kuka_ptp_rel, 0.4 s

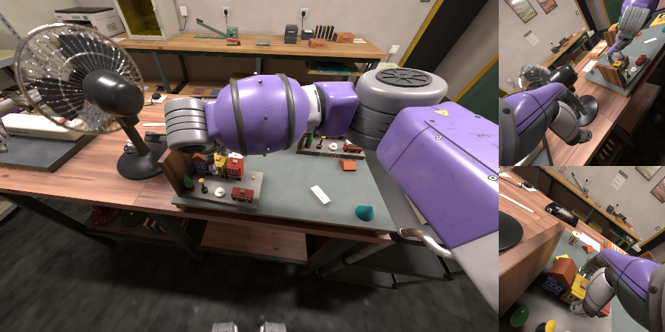R joints 109 6 -95 103 52 -97 108, 463 86 117, 1 1 -100, 98 -21 1, 50, tips 14 13 124, 24 78 125, 6 78 125, -10 42 58. L joints 117 106 -70 112 112 -81 -20, 331 431 283, 0 0 -100, -87 49 0, 29, tips 15 -24 124, 24 -68 125, 6 -70 125, -10 -40 66. Torso joints 477. Base. Head 0 49. Camera 141 0 465, 66 0 -75, 0 -100 0

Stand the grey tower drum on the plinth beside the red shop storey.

R: PTP_REL {A1 1.58, A2 0.25, A3 2.09, A4 0.20, A5 1.85, A6 -1.39, A7 -1.26}
R: GRIP(55.8)
R: SET_thumb({thumb_x 0.1, thumb_y 0.4, thumb_z 0.0})
R: SET_index({index_x 0.0, index_y 2.1, index_z 0.0})
R: SET_middle({middle_x 0.0, middle_y 1.0, middle_z 0.1})
R: SET_ring({ring_x 0.1, ring_y -1.6, ring_z 4.9})
L: GRIP(29.4)
